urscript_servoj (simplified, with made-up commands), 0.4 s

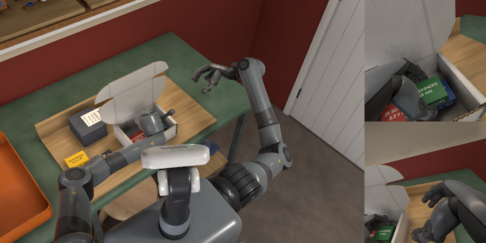R joints 8 58 25 86 96 -76 17, 559 -492 210, 12 76 -64, 99 -17 -1, 59, tips 17 9 124, 27 85 125, 6 85 125, -13 40 67. L joints 77 -2 -86 64 36 -60 109, 582 -278 59, 2 -34 -94, -100 -7 0, 51, tips 16 -13 123, 27 -80 125, 6 -81 124, -13 -42 57. Torso joints 673. Base. Camera -198 208 1167, 50 -41 -76, -58 -81 6
right: servoj([0.1396, 1.0094, 0.4399, 1.4982, 1.6692, -1.3260, 0.2936])
right: rq_move(98)
right: set_thumb([0.017, 0.009, 0.124])
right: set_index([0.027, 0.085, 0.125])
right: set_middle([0.006, 0.085, 0.125])
right: set_ring([-0.013, 0.040, 0.067])
left: servoj([1.3442, -0.0281, -1.4962, 1.1105, 0.6263, -1.0440, 1.9059])
left: rq_move(118)
left: set_thumb([0.016, -0.013, 0.123])
left: set_index([0.027, -0.080, 0.125])
left: set_middle([0.006, -0.081, 0.124])
left: set_ring([-0.013, -0.042, 0.057])
set_torso([0.673])
set_base([0.000, 0.000, 0.0000])

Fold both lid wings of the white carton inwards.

right: rq_move(97)
right: set_thumb([0.017, 0.008, 0.124])
left: servoj([1.3442, -0.0289, -1.4956, 1.1093, 0.6270, -1.0437, 1.9051])
left: rq_move(96)
left: set_thumb([0.016, -0.008, 0.123])
left: set_index([0.027, -0.085, 0.125])
left: set_middle([0.006, -0.085, 0.124])
left: set_ring([-0.013, -0.040, 0.064])
